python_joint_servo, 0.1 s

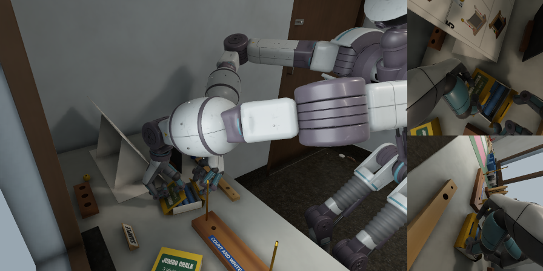R joints 121 46 -118 112 51 -16 -17, 721 -53 833, 61 7 -79, -11 99 1, 39, tips 27 16 144, 22 98 145, 8 54 93. L joints 122 12 -117 66 102 -64 32, 812 -33 823, -50 19 -84, -79 29 54, 12, tips 24 -36 133, 26 -82 135, 9 -55 93. Torso joints 418. Base. Camera 874 630 1400, -21 -86 -46, -97 23 2
right.servo_j([2.107, 0.808, -2.060, 1.952, 0.896, -0.279, -0.294])
right.gripper.move(0.039)
right.move_thumb(0.027, 0.016, 0.144)
right.move_index(0.022, 0.098, 0.145)
right.move_middle(0.008, 0.054, 0.093)
left.servo_j([2.134, 0.203, -2.037, 1.153, 1.774, -1.119, 0.556])
left.gripper.move(0.012)
left.move_thumb(0.024, -0.036, 0.133)
left.move_index(0.026, -0.082, 0.135)
left.move_middle(0.009, -0.055, 0.093)
torso.move(0.418)
base.move(0.000, 0.000, 0.000)

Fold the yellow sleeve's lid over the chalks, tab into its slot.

right.servo_j([2.105, 0.811, -2.060, 1.954, 0.896, -0.274, -0.294])
right.move_thumb(0.025, 0.017, 0.144)
right.move_index(0.023, 0.099, 0.145)
right.move_middle(0.008, 0.054, 0.094)
left.servo_j([2.133, 0.208, -2.039, 1.164, 1.762, -1.102, 0.567])
left.gripper.move(0.013)
left.move_index(0.026, -0.082, 0.136)
